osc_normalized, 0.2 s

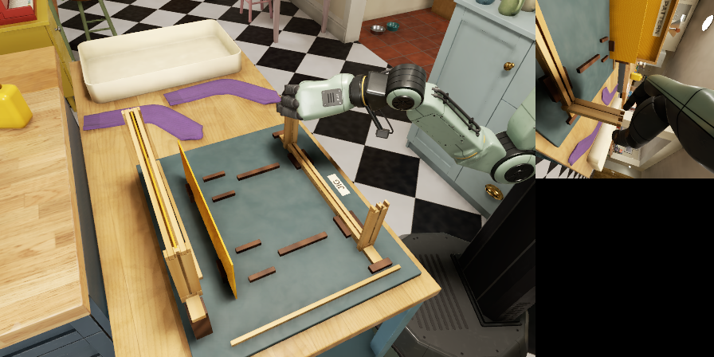R 599 -140 156, 37 -80 -47, 92 39 5, 32, tips 20 21 148, 20 91 150, 8 52 89, -14 48 79. Base. Camera 695 577 658, -3 -68 -73, -100 4 1

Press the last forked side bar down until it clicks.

[0.014, 0.002, 0.127, 0.091, 0.040, 0.002, 0.45, 0.000, 0.000, 0.000, 0.000, 0.000, 0.000, 0.000, 0.000, 0.000, 0.000, 0.000, 0.000, 0.000, 0.000, 0.000]
